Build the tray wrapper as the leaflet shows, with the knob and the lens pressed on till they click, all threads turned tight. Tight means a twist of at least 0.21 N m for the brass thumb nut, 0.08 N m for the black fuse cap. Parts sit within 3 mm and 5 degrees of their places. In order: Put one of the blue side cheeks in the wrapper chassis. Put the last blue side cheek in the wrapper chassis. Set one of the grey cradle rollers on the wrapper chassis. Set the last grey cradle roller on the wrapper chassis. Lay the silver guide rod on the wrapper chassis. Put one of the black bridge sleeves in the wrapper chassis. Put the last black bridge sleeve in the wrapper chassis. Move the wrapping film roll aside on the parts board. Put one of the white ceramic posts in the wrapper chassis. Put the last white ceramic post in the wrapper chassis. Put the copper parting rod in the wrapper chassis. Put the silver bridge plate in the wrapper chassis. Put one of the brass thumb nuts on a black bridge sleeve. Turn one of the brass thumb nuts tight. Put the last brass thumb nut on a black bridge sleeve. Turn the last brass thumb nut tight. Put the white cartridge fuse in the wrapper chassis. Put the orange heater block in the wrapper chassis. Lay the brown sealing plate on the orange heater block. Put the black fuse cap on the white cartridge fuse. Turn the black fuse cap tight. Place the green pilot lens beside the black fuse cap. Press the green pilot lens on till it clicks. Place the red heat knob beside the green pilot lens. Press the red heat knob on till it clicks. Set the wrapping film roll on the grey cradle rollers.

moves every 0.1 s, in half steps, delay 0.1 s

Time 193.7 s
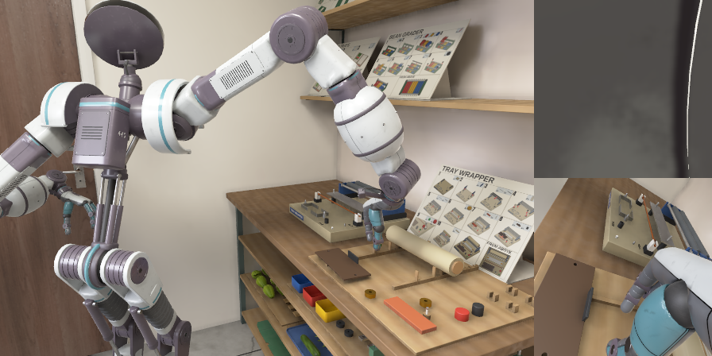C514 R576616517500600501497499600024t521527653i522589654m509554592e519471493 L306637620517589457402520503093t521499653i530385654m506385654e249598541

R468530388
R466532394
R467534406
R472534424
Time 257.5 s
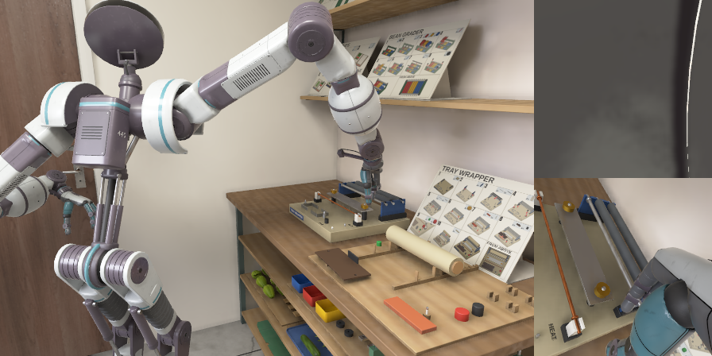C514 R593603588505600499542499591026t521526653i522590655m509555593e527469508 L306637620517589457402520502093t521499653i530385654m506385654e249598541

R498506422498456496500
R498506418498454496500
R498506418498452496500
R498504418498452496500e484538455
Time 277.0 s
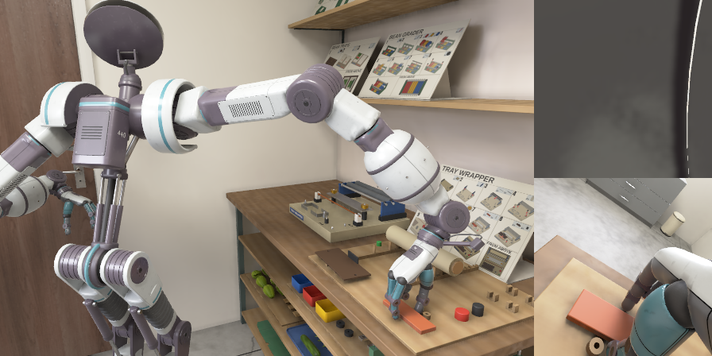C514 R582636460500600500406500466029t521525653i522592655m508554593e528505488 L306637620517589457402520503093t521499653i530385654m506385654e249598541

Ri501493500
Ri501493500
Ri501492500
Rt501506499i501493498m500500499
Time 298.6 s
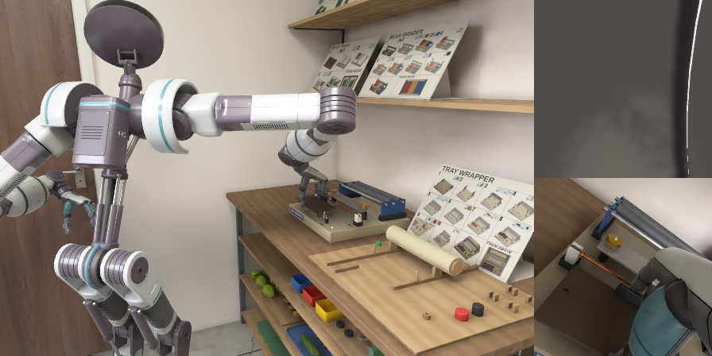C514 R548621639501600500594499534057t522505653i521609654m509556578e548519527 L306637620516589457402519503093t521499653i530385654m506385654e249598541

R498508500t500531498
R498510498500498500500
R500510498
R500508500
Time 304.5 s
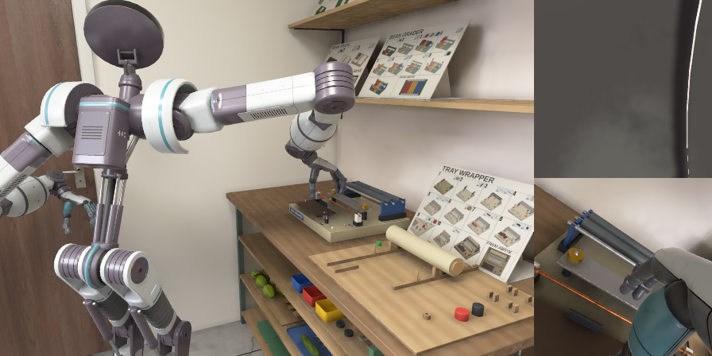C514 R561609630509600502595491530097t521501654i533617655m509620655e545503521 L306637620517589457402520503093t521499653i530385654m506385654e249598541

R578480420505510482500t500509500i500490500m500489500
R573484414505510482500t500510500i500490500m500489500
R571486410505510484500t500510500i500490500m500489500
R569488408503510484500t500509500i500490500m500489500
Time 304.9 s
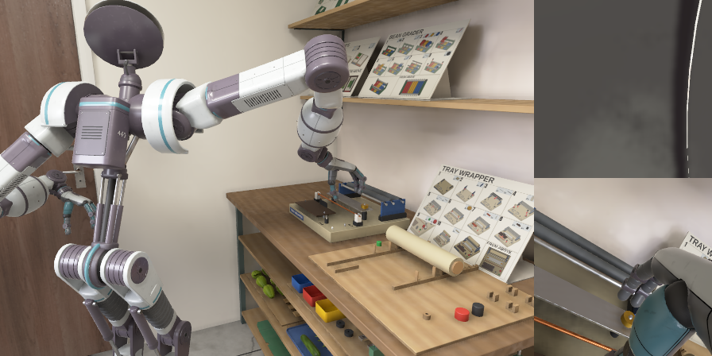C514 R578605612522597504595478522073t521512654i533604655m509606655e538487515 L306637620517589457402520503093t521499653i530385654m506385654e249598541

R567488405503510486500t500508500i500489500m500489500
R563492403501510490500t500508500i500489500m500489500
R561494401500510492500t500509500i500494500m500489500
R559498401500510494500t500508500i500495500m500495500
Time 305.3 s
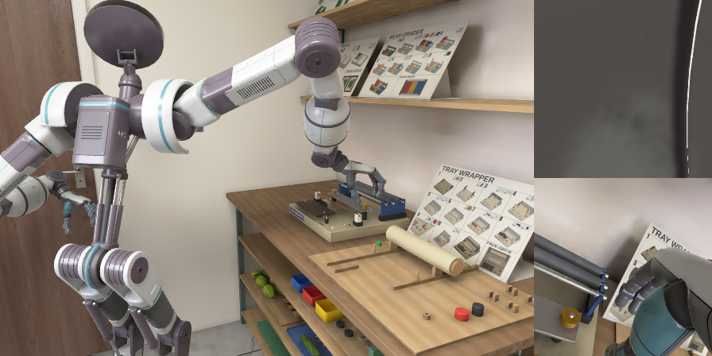C514 R593603591531595504594469515049t521522654i533591655m509592655e532477509 L306637620517589457402520503093t521499653i530385654m506385654e249598541

R556502399500510498500t500503500i500497500m500496500
R554506395500510498500t500500499m500499500
R552506395500510498500t500505499i500496499m500496499
R548508394500510500500t500502500i500499500m500499500
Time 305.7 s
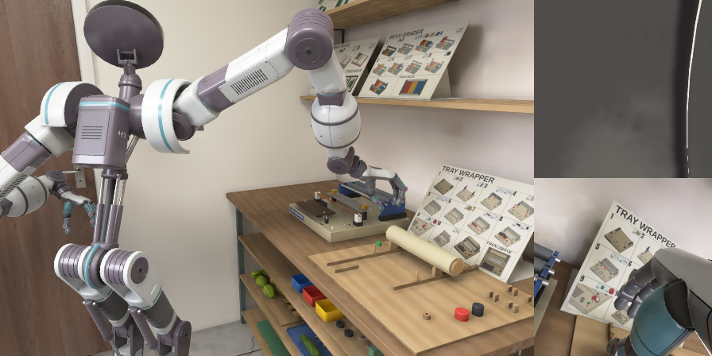C514 R605603569533594503594467508040t521527653i533587655m509587655e526473503 L306637620517589457402520503093t521499653i530385654m506385654e249598541

R546508392500510500500
R544508390498510500500m500501500
R540508390498510500500
R536508390500510500500
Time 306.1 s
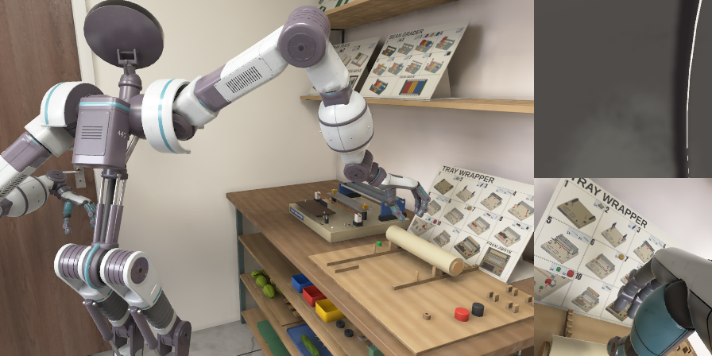C514 R615605545533595500595467501037t521529653i533586655m509586654e523472498 L306637620517589457402520503093t521499653i530385654m506385654e249598541

R534508390500512500500e489506479
R532510388500512500500e491508479
R530510387500510498500e489512475
R526510385498510500500e487516473
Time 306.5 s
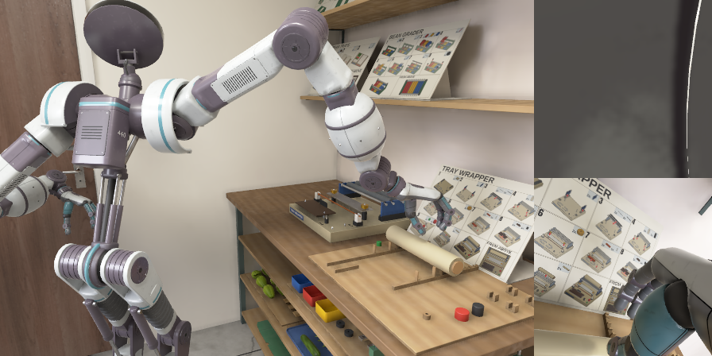C514 R623607520532595498594468494037t521529654i533586655m509586654e520473492 L306637620517589457402520503093t521499653i530385654m506385654e249598541

R522510385498510502500e487518473
R520510385500510504500e486522467
R518514387502510506500e484528461
R514524389501510514500e495526478
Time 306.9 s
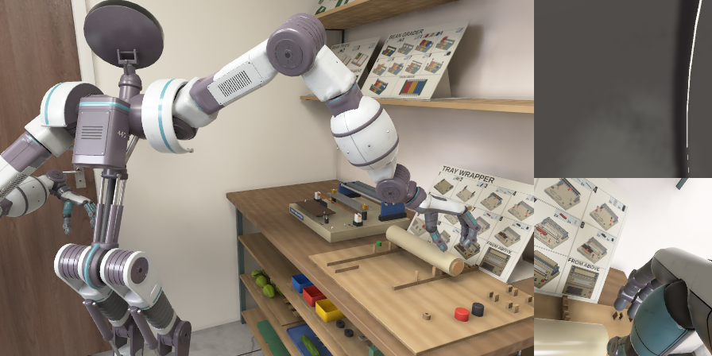C514 R627610495530595496594470487037t521529654i533586655m509586654e517477486 L306637620517589457402520503093t521499653i530385654m506385654e249598541

R512532390503510520500e510522501
R505542400505510524500e525524517
R501548408505508526500
R496546424503506524500
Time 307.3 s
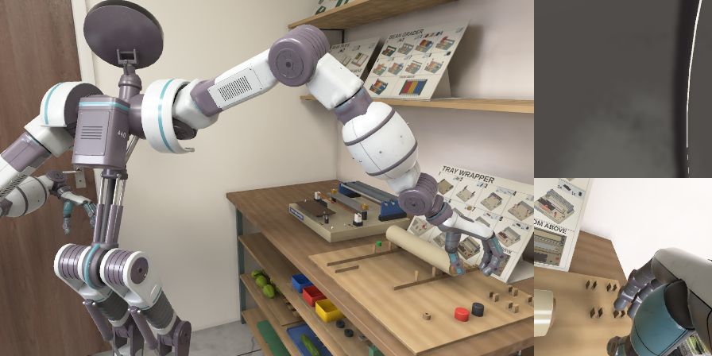C514 R628618472514599498597486480037t521529654i533586655m509586654e518484483 L306637620517589457402520503093t521499653i530385654m506385654e249598541

R493540442503506520500
R494530466501504514500
R495518484
R498508494
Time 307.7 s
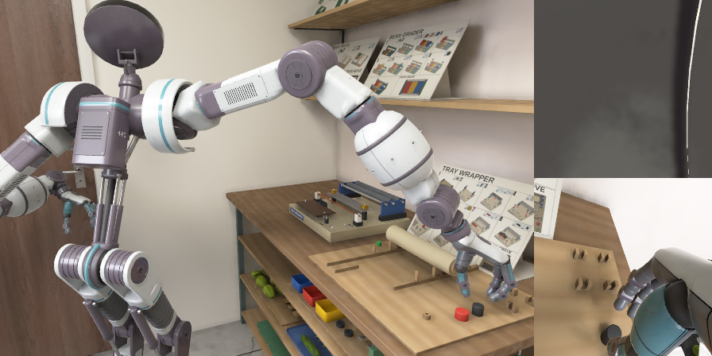C514 R627626461501600500597500477037t521529654i533586655m509586654e524491487 L306637620517589457402520503093t521499653i530385654m506385654e249598541

hold
hold
hold
R500506500
R502512500
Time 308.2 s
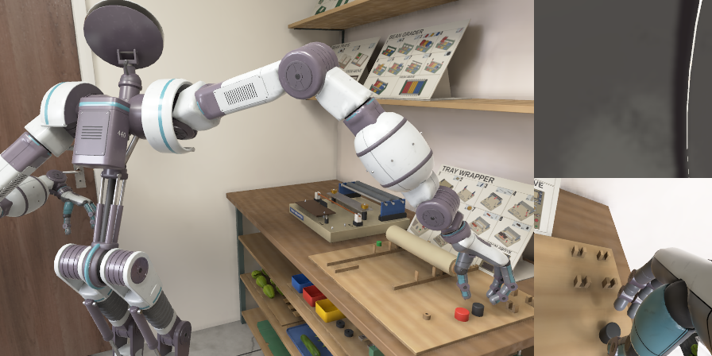C514 R626627461501600500597499476037t521529654i533586655m509586654e524492487 L306637620517589457402520503093t521499653i530385654m506385654e249598541

R504520498500500502500
R504526498
R502528500
R500528500
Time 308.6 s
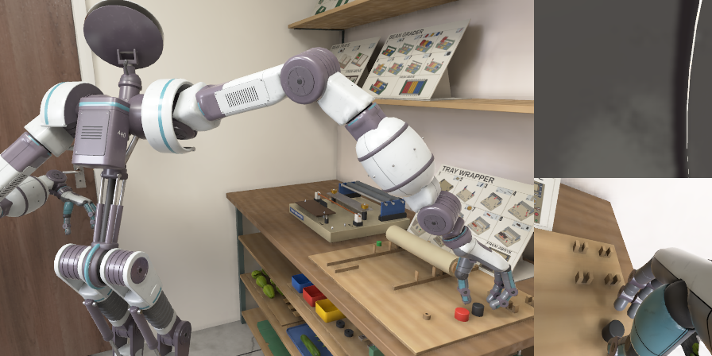C514 R627631461500600500597500476037t521529654i533586655m509586654e525495487 L306637620517589457402520503093t521499653i530385654m506385654e249598541

R500522500
R500516500
hold
hold
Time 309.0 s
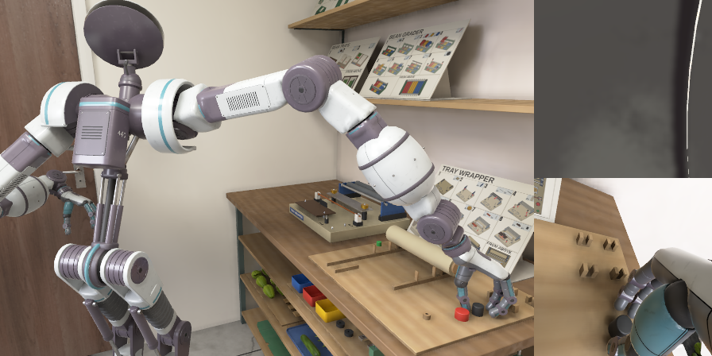C514 R627636461500600500597500477037t521529654i533586655m509586654e526500487 L306637620517589457402520503093t521499653i530385654m506385654e249598541

Rt500503500i500497500m500499501
Rt500506500i500494500m500496501
Rt500506500i500494500m500495500
Rt500505500i500493500m500494500
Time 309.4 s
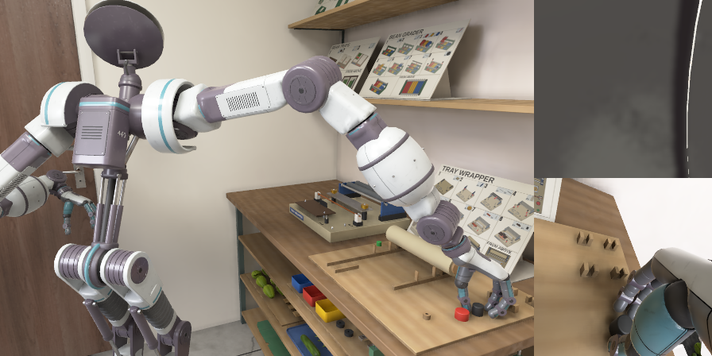C514 R627636461500600500597500476030t521533654i533582655m509584655e526500487 L306637620517589457402520503093t521499653i530385654m506385654e249598541

Rt500505500i500493500m500494500
Rt500505500i500493500m500494500
Rt500505500i500493500m500494500
Rt500500499i500498499m500494499
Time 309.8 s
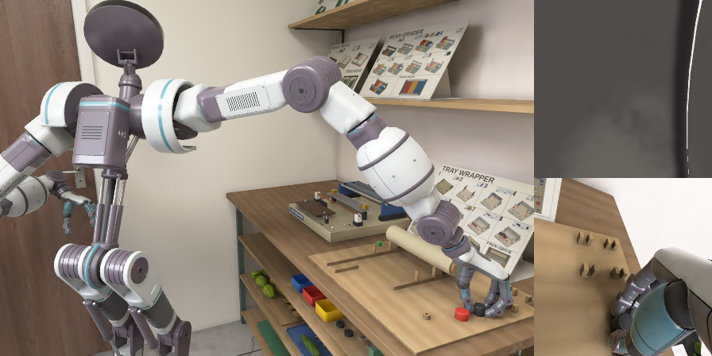C514 R627636461500600500597500476018t521538654i534575655m509577655e526500487 L306637620516589457402519503093t521499653i530385654m506385654e249598541

Rt500504499i500496499m500498499
Rt501510497i499495498m500497498
Rt501514497i499494498m500497498
hold
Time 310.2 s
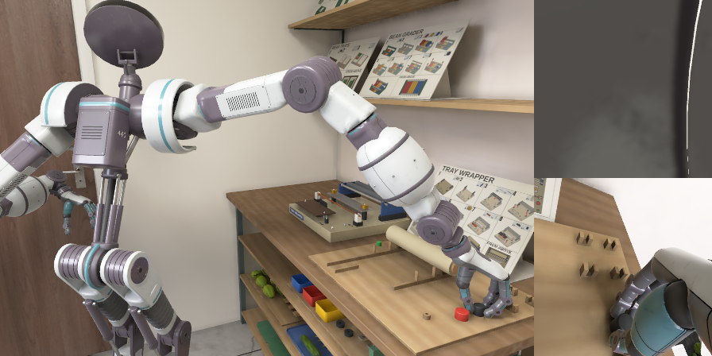C514 R627636461500600500597500476016t521538653i534573655m509575655e526500487 L306637620516589457402519503093t521499653i530385654m506385654e249598541

Rm500496498
Rt502511497
hold
hold
